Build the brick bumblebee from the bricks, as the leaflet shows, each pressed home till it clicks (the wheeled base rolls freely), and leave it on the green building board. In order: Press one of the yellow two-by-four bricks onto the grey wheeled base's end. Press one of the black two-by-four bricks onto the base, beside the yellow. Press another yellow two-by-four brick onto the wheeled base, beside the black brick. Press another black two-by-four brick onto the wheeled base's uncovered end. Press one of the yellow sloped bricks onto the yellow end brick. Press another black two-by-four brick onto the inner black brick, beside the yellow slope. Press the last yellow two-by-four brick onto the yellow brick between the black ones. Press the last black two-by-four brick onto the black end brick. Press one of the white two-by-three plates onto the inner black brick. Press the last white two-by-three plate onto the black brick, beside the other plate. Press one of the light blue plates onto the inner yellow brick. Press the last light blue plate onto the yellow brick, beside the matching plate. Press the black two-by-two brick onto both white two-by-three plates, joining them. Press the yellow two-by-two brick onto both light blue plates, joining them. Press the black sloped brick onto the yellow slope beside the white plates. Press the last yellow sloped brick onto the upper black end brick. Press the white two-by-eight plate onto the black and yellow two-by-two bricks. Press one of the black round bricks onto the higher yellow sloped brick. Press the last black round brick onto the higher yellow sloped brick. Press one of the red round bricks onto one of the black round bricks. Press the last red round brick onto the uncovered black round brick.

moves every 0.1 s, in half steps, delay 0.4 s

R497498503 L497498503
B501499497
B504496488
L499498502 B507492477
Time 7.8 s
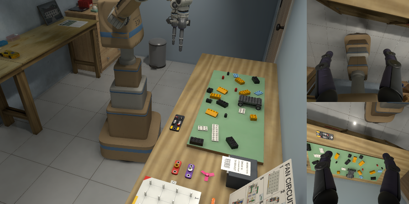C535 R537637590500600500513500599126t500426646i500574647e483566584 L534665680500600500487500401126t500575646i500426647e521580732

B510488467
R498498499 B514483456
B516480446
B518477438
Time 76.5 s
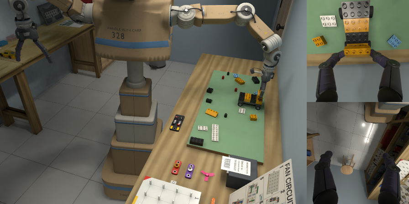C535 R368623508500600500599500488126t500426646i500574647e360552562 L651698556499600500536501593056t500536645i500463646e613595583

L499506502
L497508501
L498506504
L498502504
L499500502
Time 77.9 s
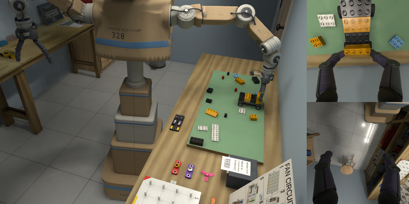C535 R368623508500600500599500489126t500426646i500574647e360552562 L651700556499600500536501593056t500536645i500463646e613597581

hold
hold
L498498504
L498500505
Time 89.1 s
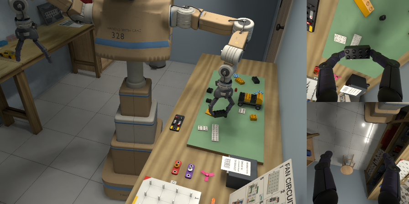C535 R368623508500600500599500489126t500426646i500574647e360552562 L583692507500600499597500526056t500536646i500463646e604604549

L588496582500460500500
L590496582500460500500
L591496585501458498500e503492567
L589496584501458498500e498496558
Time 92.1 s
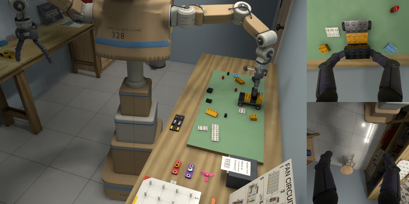C535 R368623508500600500599500489126t500426646i500574647e360552562 L642696559500600500536500593056t500536646i500463646e612597595

hold
L497498501
hold
hold
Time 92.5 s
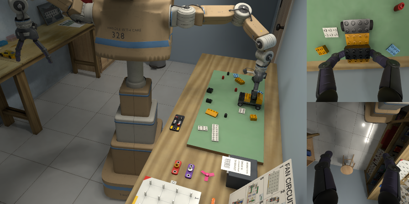C535 R368623508500600500599500489126t500426646i500574647e360552562 L643699559500600500537500593056t500536646i500463646e612598593

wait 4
L501498503499500502500
L504498502
L504498502
L501498503
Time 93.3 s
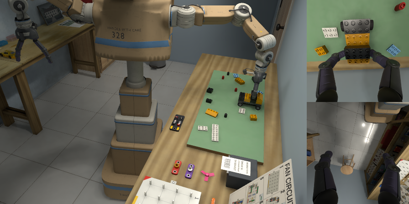C535 R368623508500600500599500489126t500426646i500574647e360552562 L642700559500600500537500593056t500536646i500463646e612598593

L499498502
L499500502
L498502504
L497504503
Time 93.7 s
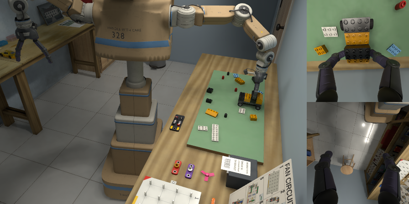C535 R368623508500600500599500489126t500426646i500574647e360552562 L643700559499600499536501593056t500536646i500463646e613599592

L497510503
L499516502
L499518502
L499520502
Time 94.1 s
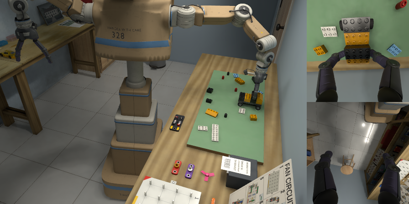C535 R368623508500600500599500489126t500426646i500574647e360552562 L643701559499600499536501593056t500536646i500463646e613599592

L500518500
hold
hold
hold
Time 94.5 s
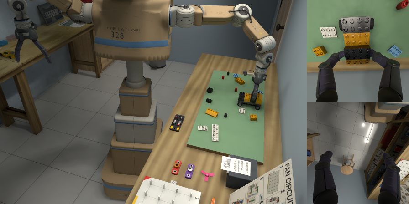C535 R367624508500600500599500489126t500426646i500574647e360552562 L643702559500600499536501593056t500535645i500462646e613599591

hold
hold
hold
L499506502
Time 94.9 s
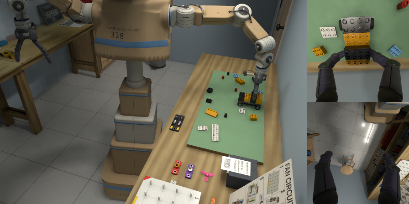C535 R367624508500600500599500489126t500426646i500574647e360552562 L643702559500600499536501593056t500536645i500463645e613599591

L499498502t500475493i500537489
Lt500491498i500513498
L499500502t500501500i500499500
Lt500503500i500497500
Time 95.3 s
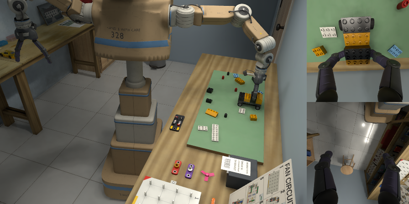C535 R367624508500600500599500489126t500426646i500574647e360552562 L643702559500600499536501593056t500536645i500463646e613599591

Lt500505500i500496500
Lt500507501i500495501
Lt500505501
Li500498501
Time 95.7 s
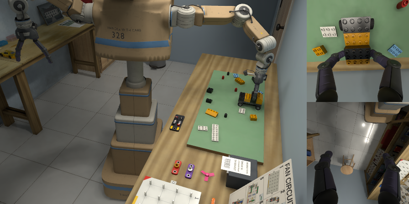C535 R368623508500600500599500488126t500426646i500574647e360552562 L643702559500600499536501593060t500538645i500461646e613599592

hold
Li500501500
hold
hold
L499484502
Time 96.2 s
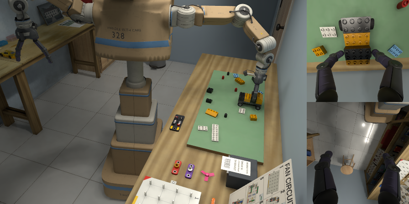C535 R368623508500600500599500489126t500426646i500574647e360552562 L643702559499600499537501593072t500544646i500456647e613599591

L498468505500498500500
L491456520500490500500
L484454541500478500500e491488555
L474470572500460500500e483496582
L464490598500444500500
L460504607500438500500
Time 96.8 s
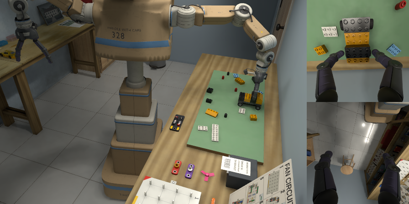C535 R368623508500600500599500489126t500426646i500574647e360552562 L643699559499600499536501593072t500544646i500456647e613598593

L461514605499436502500
L468532584501444503500
L474550563501454503500
L487548534500474500500
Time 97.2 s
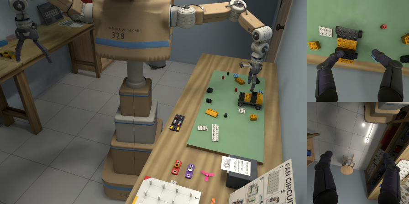C535 R368623508500600500599500488126t500426646i500574647e360552562 L638693574500600500508500600072t500544646i500456647e608596610

L493534515
L498516504
L499504502
hold
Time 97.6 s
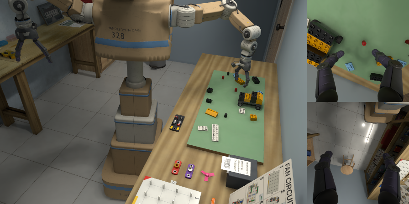C535 R368623508500600500599500488126t500426646i500574647e360552562 L631701592500600500467500594071t500544646i500456647e601600624

hold
hold
L499498502 B496501500
B485505501
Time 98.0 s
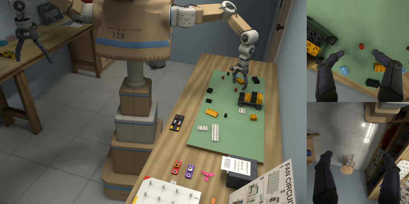C535 R368623508500600500599500489126t500426646i500574647e360552562 L631706594500600500463500593071t500544646i500456647e601603625

B470510501
B459513501
B452515502
B453515503
B459513502
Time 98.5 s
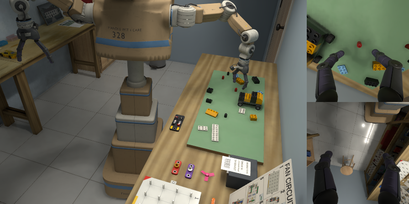C535 R369624511500600500599500489126t500426646i500574647e361552565 L632706597500600500463500593071t500544646i500456647e602603628

B471509501
B486504501
hold
hold
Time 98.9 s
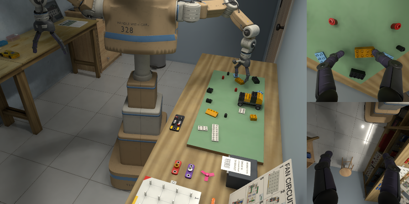C535 R379623532500600499599500489126t500426646i500574647e370552583 L642706619500600499462500593071t500544646i500456647e610603647

hold
hold
hold
hold
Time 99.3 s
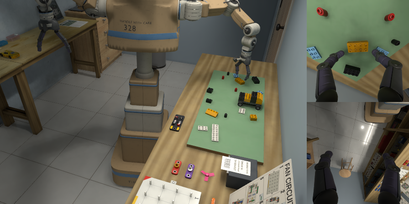C535 R381624536500600500599500489126t500426646i500574647e373552589 L643706624500600500462500593071t500544646i500456647e613603655

hold
hold
hold
L497506503500498500500
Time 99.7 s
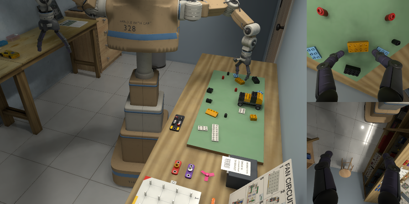C535 R381623536500600500599500490126t500426646i500574647e373552589 L644706624500600500462500593071t500544646i500456647e613603655

L494516504
L495524502500498500500
L497528501
L499526502
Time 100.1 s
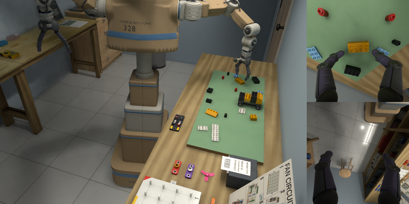C535 R381623536500600500599500489126t500426646i500574647e373552589 L644706624500600500462500593071t500544646i500456647e613603654

L498516504
L499506502
L499500502
hold
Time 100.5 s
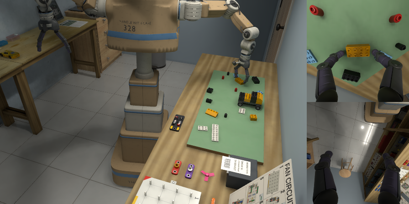C535 R381623536500600500599500489126t500426646i500574647e373552589 L643712624500600500461500592071t500544646i500456647e614607653

Lt500495500i500505500
hold
Lt500495500i500505500
Lt500495500i500505500
Lt500495500i500505500
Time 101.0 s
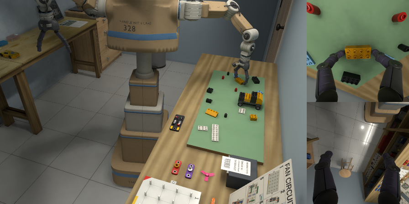C535 R381623536500600500599500489126t500426646i500574647e373552589 L643714624500600500461500592071t500544646i500457647e614608652

Lt500495499i500508499
Lt500483497i500527494
Lt500471492i500543485
Lt500468490i500546482
Lt500465488i500547480
Lt500466489
hold
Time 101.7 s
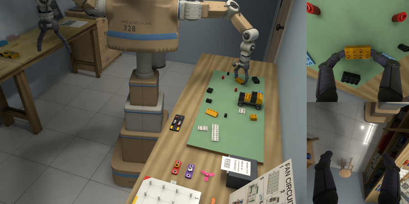C535 R381623536500600500599500489126t500426646i500574647e373552589 L643714624500600500461500592058t500538646i500463647e614608652

hold
L497486501
L497470501
L497446492500506500500
L495426478500512500500
L492422450500524500500
L487432422499534502500
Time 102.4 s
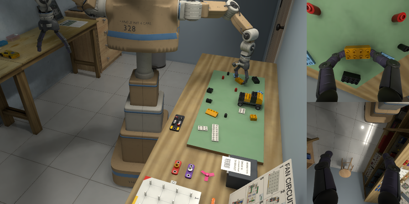C535 R381623536500600500599500489126t500426646i500574647e373552589 L643713623500600500461500592057t500536646i500463646e614608653

L485452401499538502500e530486443
L483470391500538500500e533502432
L482484389500538500500
L484492390500538500500
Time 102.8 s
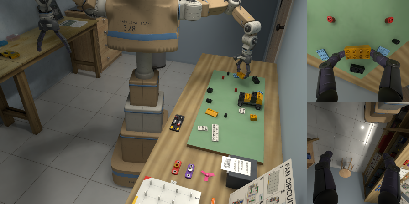C535 R381623536500600500599500489126t500426646i500574647e373552589 L642699618500600500470500596057t500536646i500463646e615599652

L484494390500538500500
L481496392500536500500
L481496401500532500500
L485496416500528500500
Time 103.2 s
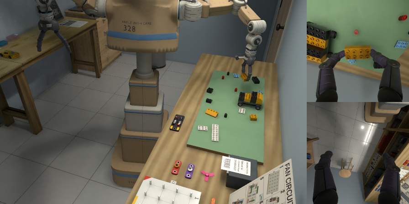C535 R381623536500600500599500489126t500426646i500574647e373552589 L639692594500600500499500600057t500536646i500463646e622597638

L491502448498520499500
L495506472498510499500
hold
L497500501
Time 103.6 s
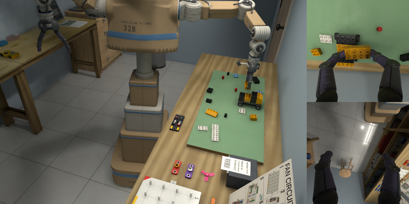C535 R381623536500600500599500490126t500426646i500574647e373552589 L636692570500600501526499597057t500536646i500463646e626599617

hold
L499498502
hold
hold
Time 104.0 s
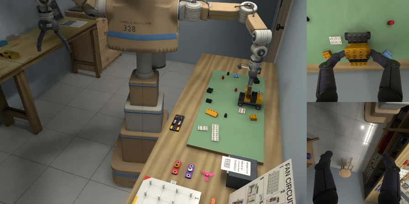C535 R381623536500600500599500490126t500426646i500574647e373552590 L635693562500600501535499594057t500536646i500463646e626600609

hold
L499496502500502500500
L502498501
L502504501
L502510501497500501500
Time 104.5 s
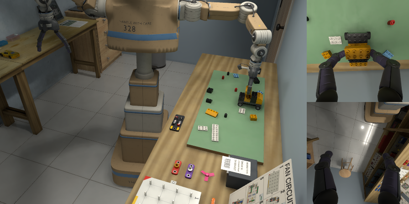C535 R381623536500600500599500489126t500426646i500574647e373552590 L635694562500600501535499594057t500536646i500463646e626600609

L501514503
L498516504
L497514501
L499510502
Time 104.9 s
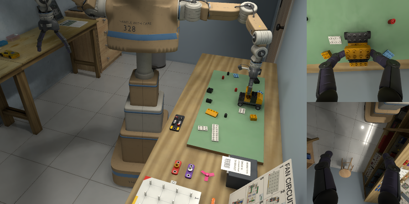C535 R381623536500600500599500489126t500426646i500574647e373552590 L635695562500600501536500593057t500536646i500463646e625600608

L498504504
L498500504
hold
L497498501
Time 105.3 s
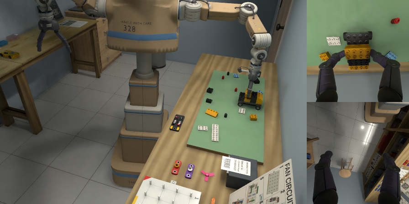C535 R381623536500600500599500489126t500426646i500574647e373552590 L635699562499600500536500593057t500536646i500463646e625601607

hold
hold
hold
hold
hold
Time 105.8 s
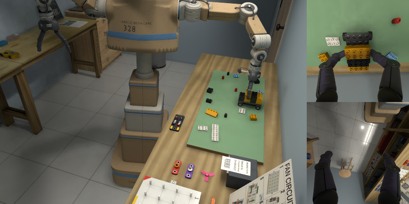C535 R381623536500600500599500489126t500426646i500574647e373552590 L635700562499600500536500593057t500536646i500463646e625601607

L501496503
L502498501
hold
L499498502
hold
L498500504
L497502503
L497504501
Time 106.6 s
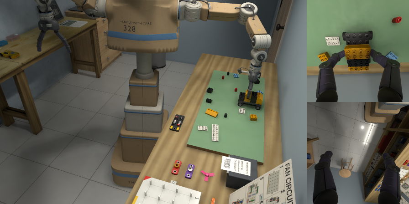C535 R381623536500600500599500489126t500426646i500574647e373552590 L636700562499600500536500593057t500536646i500463646e625601606

L499510502
L499516502
L499518502
L499520502
hold
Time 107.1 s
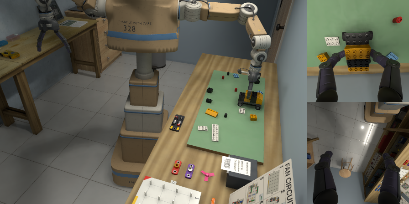C535 R381623536500600500599500489126t500426646i500574647e373552590 L636701562499600500536500593056t500537646i500464646e625601606

hold
hold
hold
L501506503
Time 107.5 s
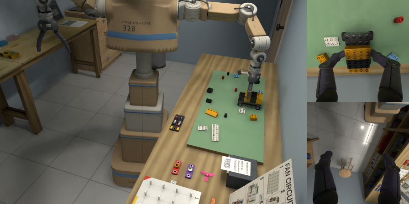C535 R381624536500600500599500489126t500426646i500574647e373552589 L636702562500600500536500593056t500537645i500464646e625601605

L501498503t500474494i500537489
L501498503t500491499i500513498
L499500502500500500500t500501500i500499500
Lt500503500i500497500
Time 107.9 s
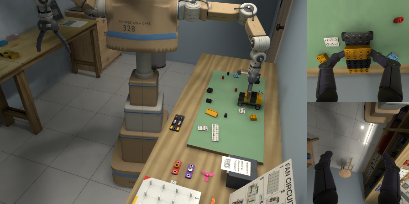C535 R380624536500600500599500489126t500426646i500574647e373552589 L636702562500600500536500593056t500537645i500464646e625601605

Lt500505500i500496500
Lt500506500i500494500
Li500496500
Lt500502500
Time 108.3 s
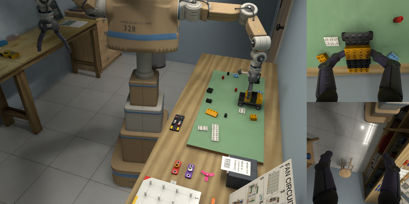C535 R381623536500600500599500489126t500426646i500574647e373552589 L636702562499600500536500593059t500538646i500462646e625601605

hold
hold
L499484502
L500470504
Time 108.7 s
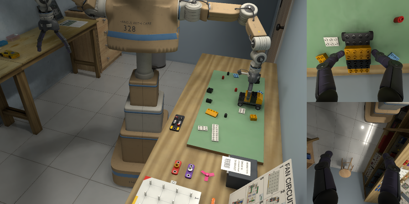C535 R381623536500600500599500489126t500426646i500574647e373552590 L636702562499600500536500593071t500544646i500457646e625601605

L506456516500498500500
L514452533500496500500
Re503498497 L531468562501490498500e500496557
L545488590501486498500
